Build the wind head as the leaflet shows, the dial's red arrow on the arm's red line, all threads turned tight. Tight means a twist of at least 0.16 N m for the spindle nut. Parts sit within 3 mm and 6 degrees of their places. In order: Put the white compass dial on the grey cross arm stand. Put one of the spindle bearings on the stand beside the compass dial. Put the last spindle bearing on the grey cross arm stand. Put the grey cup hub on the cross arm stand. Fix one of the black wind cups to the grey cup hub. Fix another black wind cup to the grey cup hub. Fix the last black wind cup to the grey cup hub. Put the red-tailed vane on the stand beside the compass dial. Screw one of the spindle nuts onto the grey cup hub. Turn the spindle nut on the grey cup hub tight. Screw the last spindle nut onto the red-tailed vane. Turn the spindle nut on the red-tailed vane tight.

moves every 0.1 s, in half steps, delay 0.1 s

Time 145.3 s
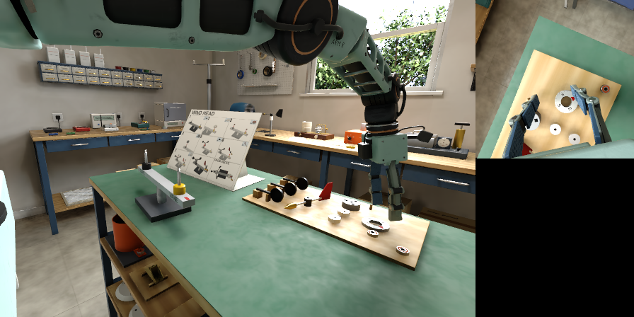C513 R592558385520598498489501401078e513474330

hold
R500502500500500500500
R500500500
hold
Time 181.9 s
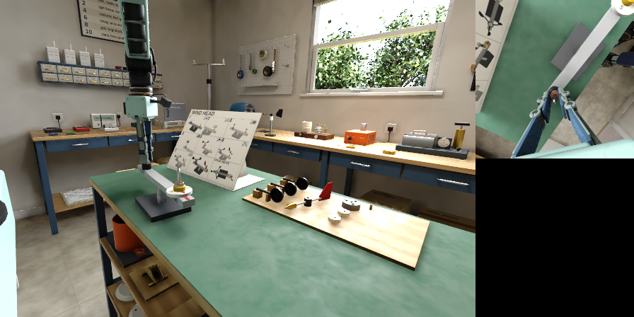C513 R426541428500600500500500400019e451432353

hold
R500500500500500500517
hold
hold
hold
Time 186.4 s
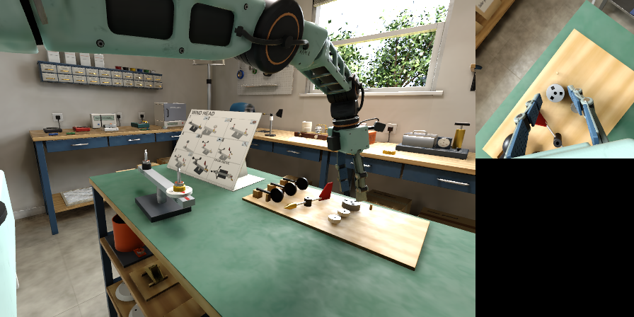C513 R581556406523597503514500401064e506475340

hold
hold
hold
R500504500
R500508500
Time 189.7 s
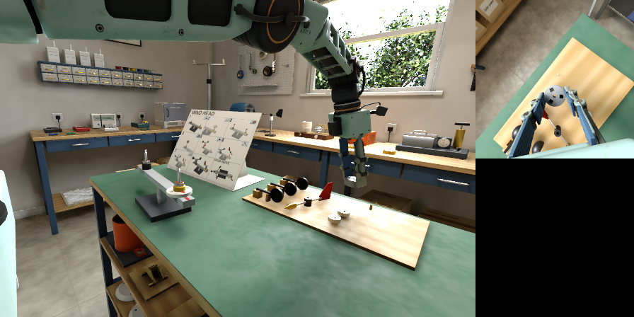C513 R581543406524597503515500401046e505469339

R448408508
R424432509500504500500
R408452511500506500500
R396474514498508500500e462424486
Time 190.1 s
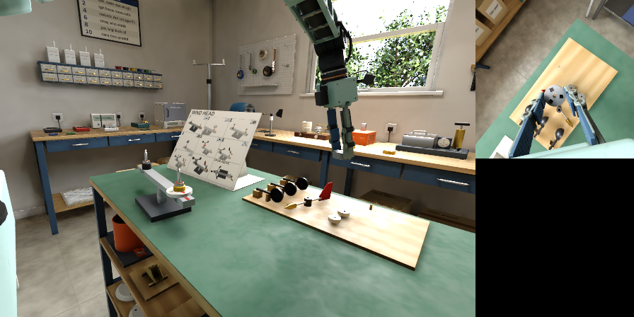C513 R565525408525597503512500401046e497445335

R395488514499508502500e461442493
R393498515499508502500e456448498
R395498516500508502500
R393500517500508502500
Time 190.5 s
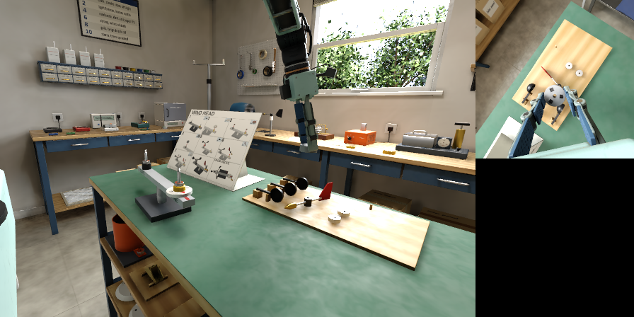C513 R545523411525597502507500400046e491435334

R393500515499506502500
R391500515498506500500
R391498515500508500500
R391498515500508500500
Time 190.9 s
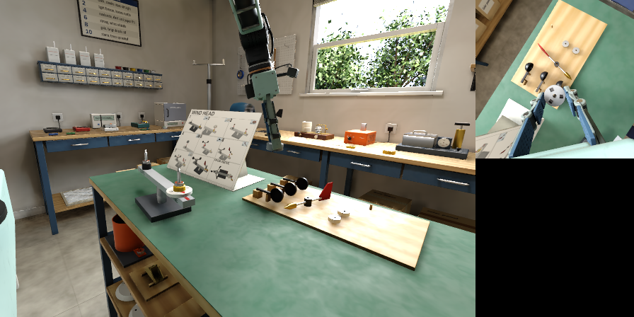C513 R521523414525597500502500400046e480427335

R395500514499508502500
R393502515499508502500
R395500516500508500500
R393498515500506500500
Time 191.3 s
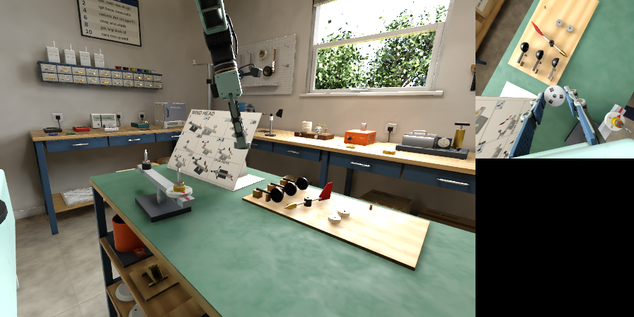C513 R498523418525597499495500400046e470423338

R393500515500506502500
R395500516500508502500
R393500517500508500500
R391500515498508500500
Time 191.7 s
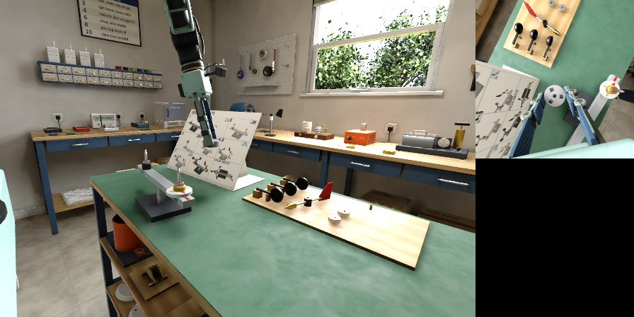C513 R472523422524597498489500401046e458422343

R391500515498508500500
R391500515500506502500
R393500515500506500500
R393500515500508500500
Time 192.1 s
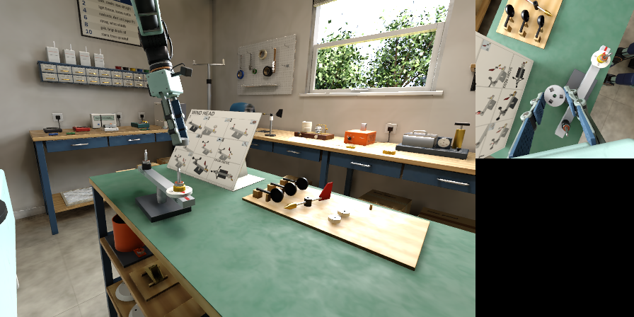C513 R451523424524597496485500401046e451424346

R397502516500508500500
R409504515500506502500
R427506511500504502500
R452510507
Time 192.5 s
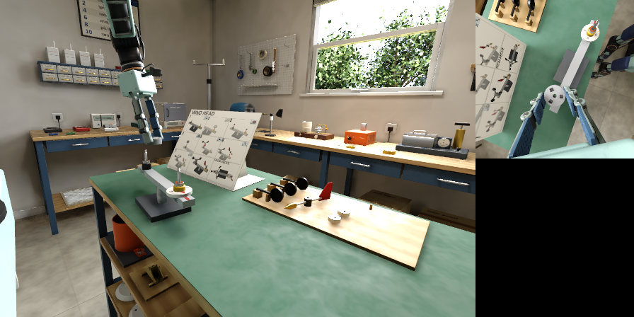C513 R429524428524597494479499402046e439429353

R474514504
R490510500
R496506499
R498502500
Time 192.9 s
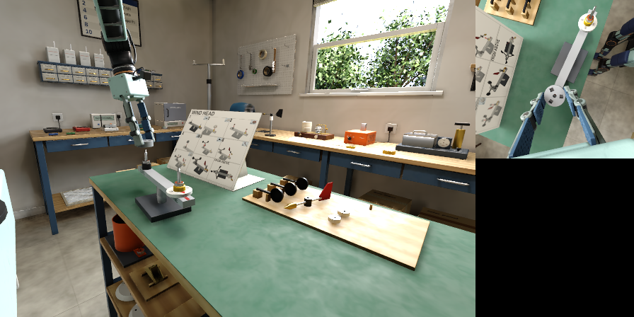C513 R425526428523597494479499402046e437431354

hold
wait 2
R500502500
R502506500501502498500
R502510500
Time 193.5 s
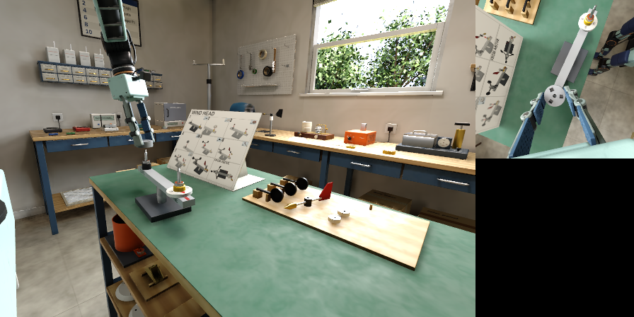C513 R425526428523597495479500402046e437431354

R500510500500500500500
R502510500
R502512500
R500512500
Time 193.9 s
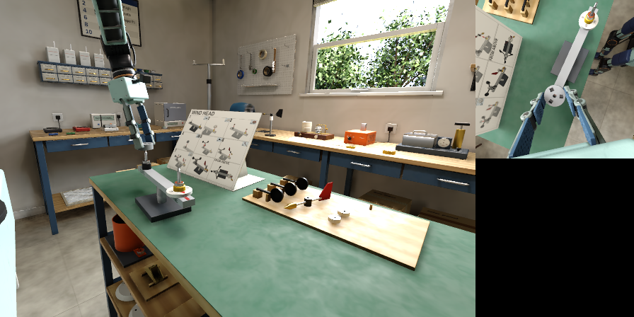C513 R425529428524597495479500402046e437432355

R500510500
R500510500
R500510500
R500512500
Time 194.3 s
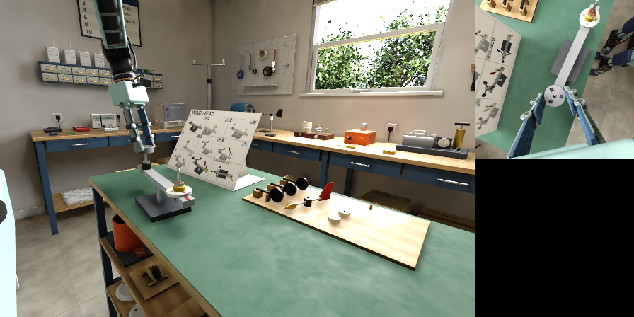C513 R425531428524597495478500402046e437432355

R500512500
R500510500
R500510500
R500512500
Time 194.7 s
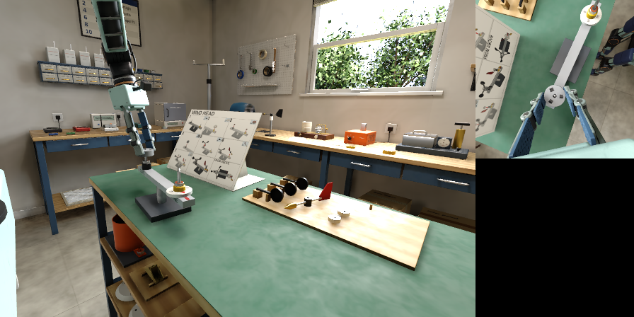C513 R425533428524597495478500402046e437433356

R500512500
R500512500
R500512500
R500510500
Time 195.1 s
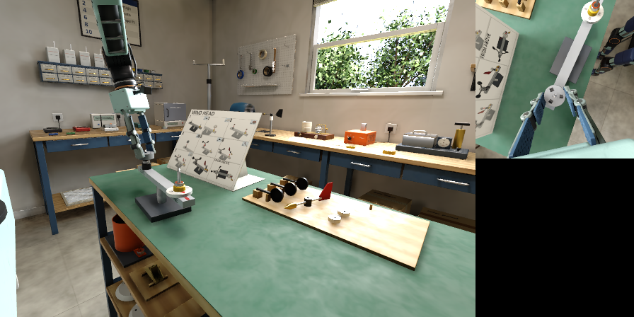C513 R425536428524597495478500402046e437435357

R500510500
R500512500
R500514500
R500500500
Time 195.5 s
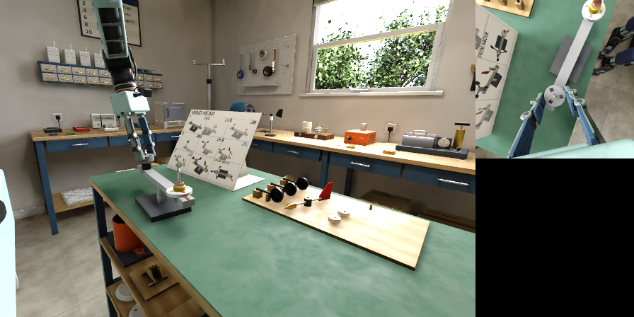C513 R425537428524597495479500402046e437435357

hold
hold
hold
hold
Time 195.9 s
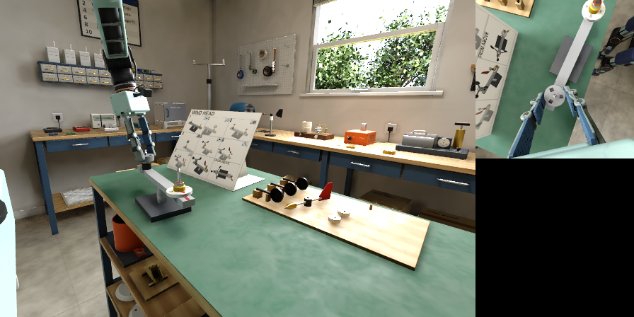C513 R425537428524597495479500402046e437435357

hold
R500500500500500500516
hold
hold
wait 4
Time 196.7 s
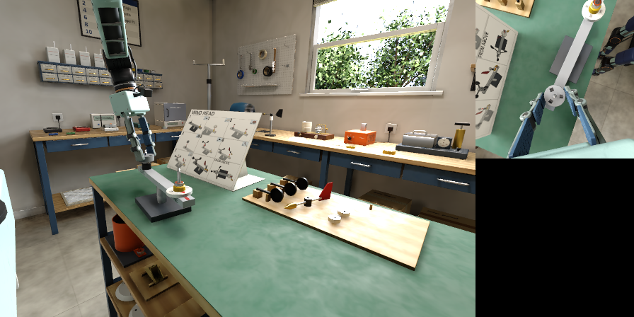C513 R425537428524597495478500402052e437435357

hold
R500494500
R500476500
R504458499500504500462
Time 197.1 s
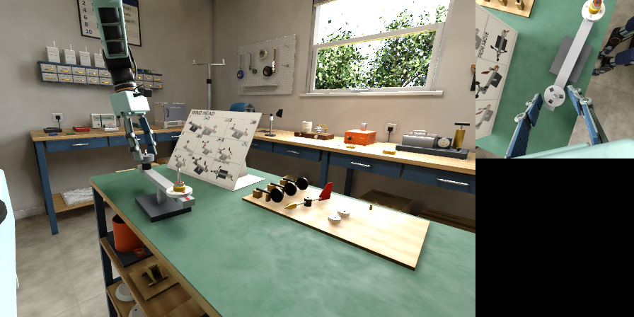C513 R425537428524597495479500402062e437435357

R520452497500518500500
R538458495500536500500
R554476494500558500500
R562492492500574498500
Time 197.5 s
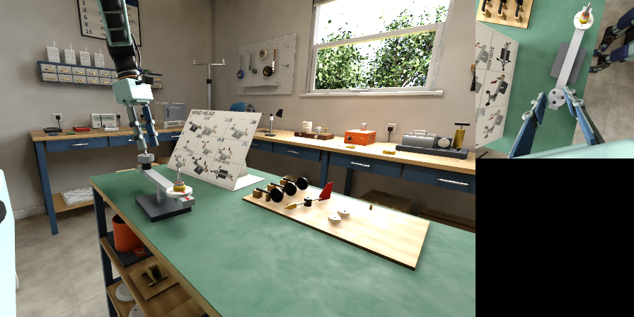C513 R429528428523597492466500406035e438432354

R566502491500580498500
R566502491500580500500
R563500489500580500500
R562500492498578500500
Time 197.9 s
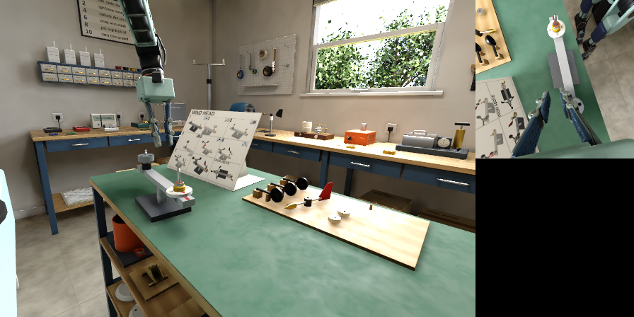C513 R443527426515597481420500440024e444434356

R564500491498578499500
R564502491500578498500
R562500492500578500500
R564500491500580500500
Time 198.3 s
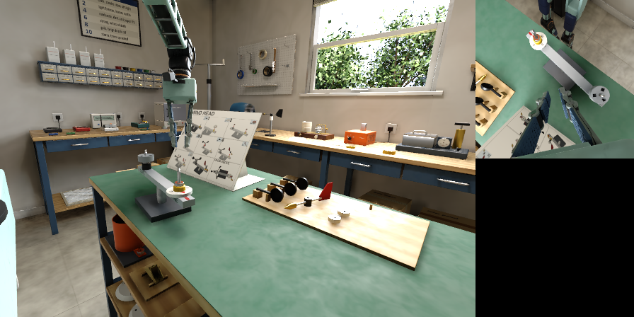C513 R456527424501597475400500495024e451437357

R566500491500580500500
R562500492500578500500
R564498493500578500500
R564500493500578498500
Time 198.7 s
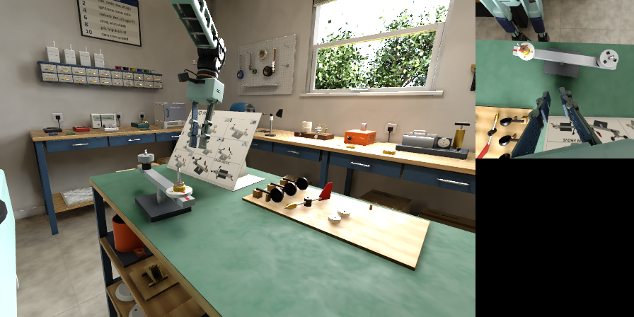C513 R472527422485597479419500559024e463437354

R562500494500578498500
R564500491500580500500
R566502493500578500500
R564502493500576500500
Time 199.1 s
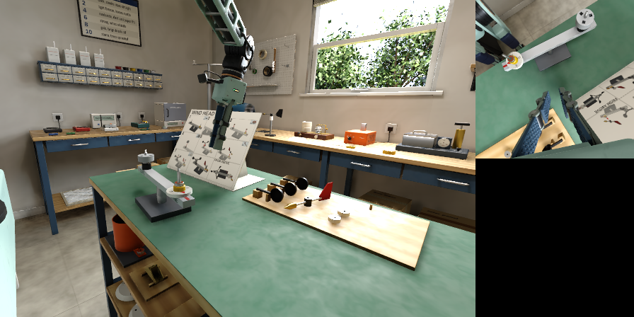C513 R484527420476597489460500592024e468435351

R562504494502578500500
R564508493501580498500
R562512494500578498500
R562518494500580500500
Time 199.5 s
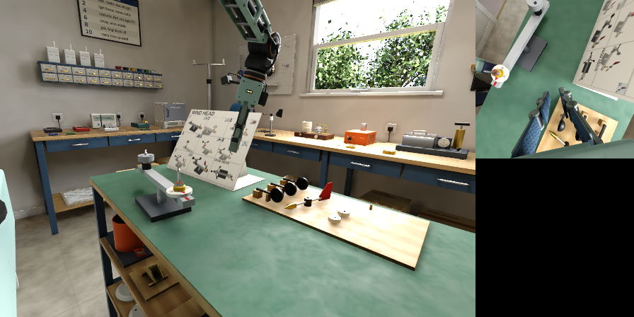C513 R498528419474597504517500599024e472432346

R562526492500574500500
R560536492500562500500
R558556495501536498500
R552574494
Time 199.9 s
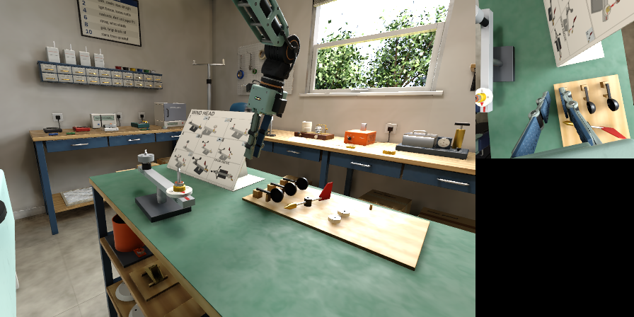C513 R512533417480596517566501575024e475431344

R534576494
R516564496
R504544499500500500500
R500526500
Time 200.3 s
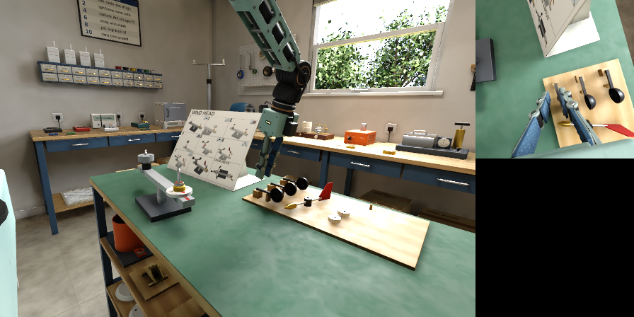C513 R519550416481597518570500572024e481441347

R500514500
R500508500
hold
hold
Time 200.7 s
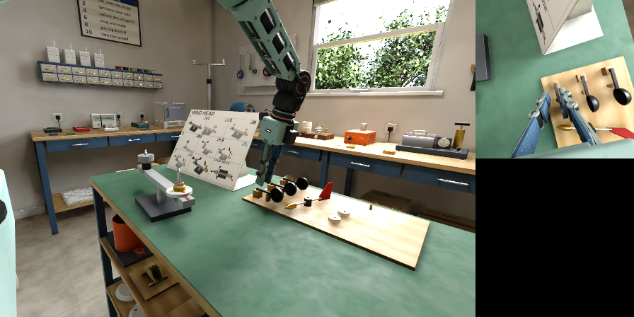C513 R519552416481596518570500572024e481442348

hold
R501516504
R504532507
R503536505
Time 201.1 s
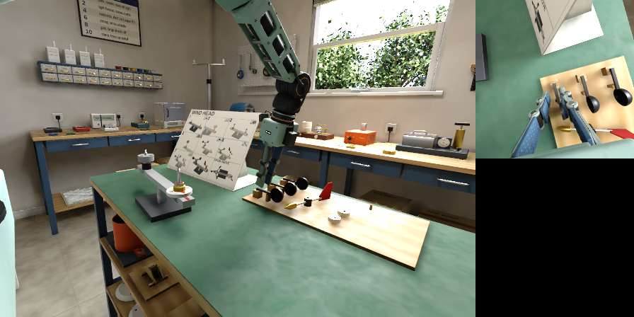C513 R520555417481597518570500572024e482443348

R502526501
R500514498
hold
hold
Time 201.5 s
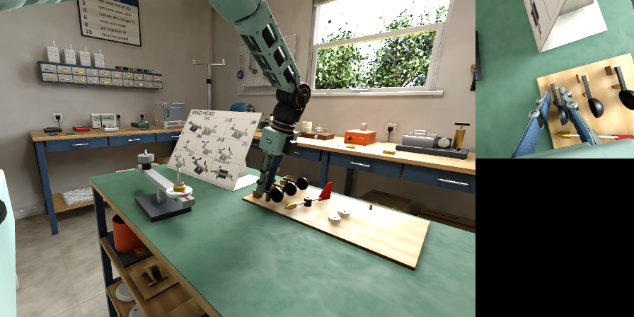C513 R520560417481596518570500572024e483447349

R500498500500500498476
R500500500
R500500500500500500500
hold
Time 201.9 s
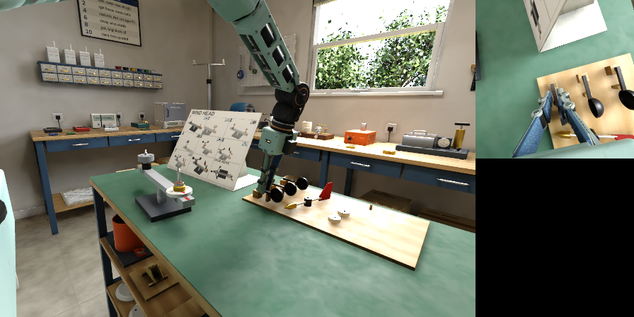C513 R520559417482597518570500572007e483446349

hold
hold
hold
hold
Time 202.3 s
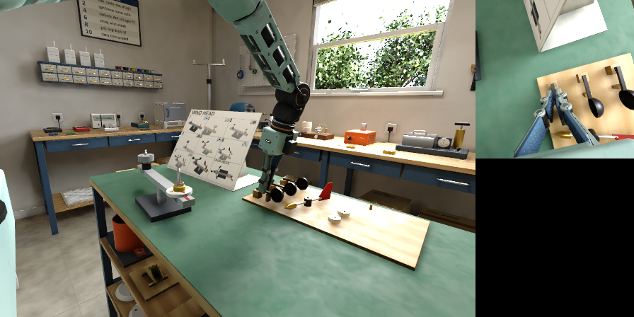C513 R520559417481597518570500572007e483446349

R500484502
R500464502
R500442500
R498430500
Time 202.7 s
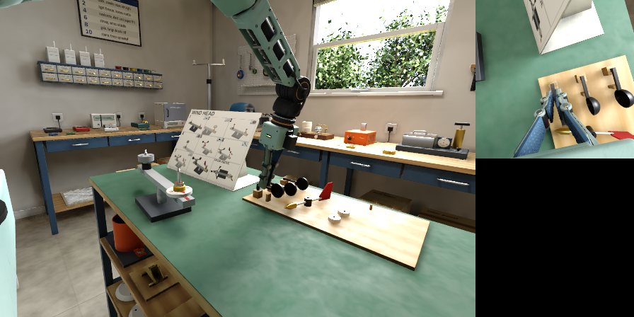C513 R520554418482597518570500572007e482445349

R496418501
R490406502
R472404502500498500500
R450416506500492500500
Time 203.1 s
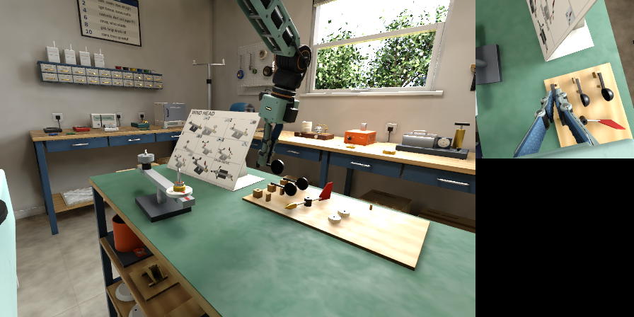C513 R519535418482597518570499572007e478436345

R427438511500484500500
R409460513498476500500
R396482514498470500500
R394494512500470502500
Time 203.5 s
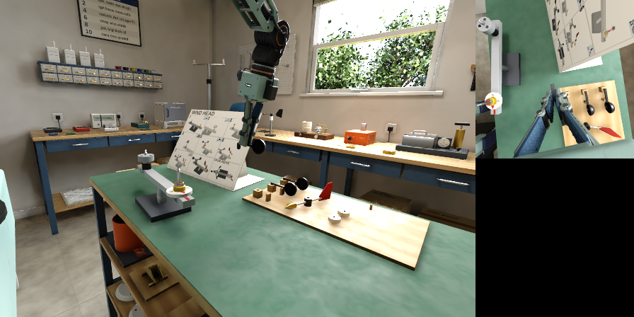C513 R502523420480597516559499581007e469426342

R394500512500470502500
R396500514500470500500
R395500514500470500500
R396500512500470500500
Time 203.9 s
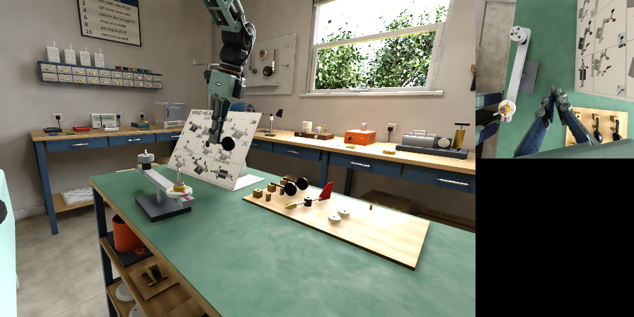C513 R476523423477597511537499593007e459422342

R396500512500470502500
R394500512500470502500
R396500514500472502500
R404502512500474500500
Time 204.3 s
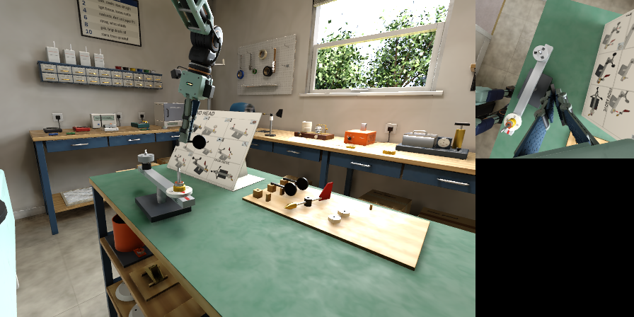C513 R453523426474597505515499599007e451422344

R418512511500478500500
R436524509500484500500
R466528504
R488524501500498502500
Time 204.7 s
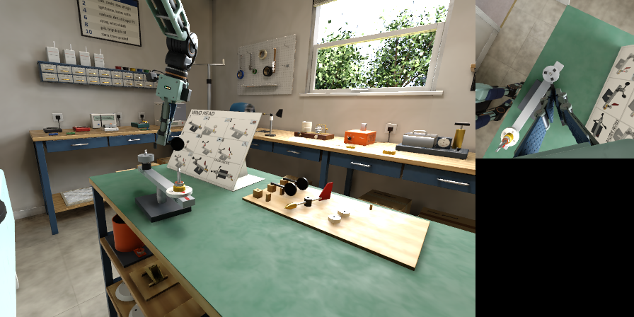C513 R440527428475597502503499600007e447423347

R496514501
R500508500
hold
hold
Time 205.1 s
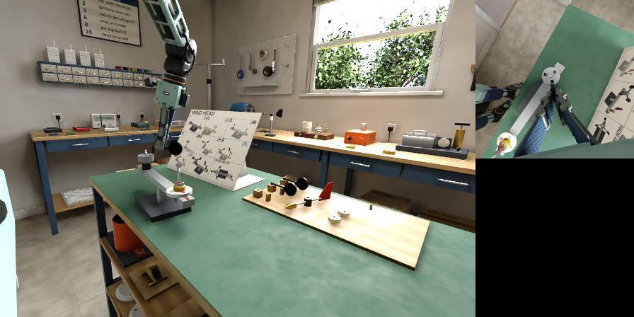C513 R439530428474596502503499600007e447425348

R500500500
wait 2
R498500500
R496502501
R492504500
R492504500
